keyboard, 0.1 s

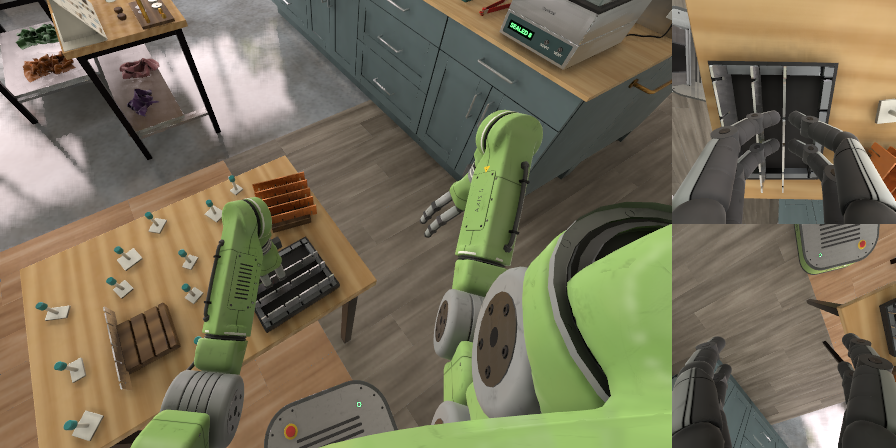R 276 620 397, 0 100 0, -99 0 -14, 126, tips 18 -74 147, 18 74 147, -18 74 147, -18 -74 147. L -167 761 334, 0 100 1, -55 -1 84, 9, tips 19 12 146, 18 -12 146, -18 -13 147, -18 13 146. Base. Camera 1592, 0 84 53, 100 0 0

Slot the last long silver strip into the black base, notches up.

L> a14 r5 s8 q4
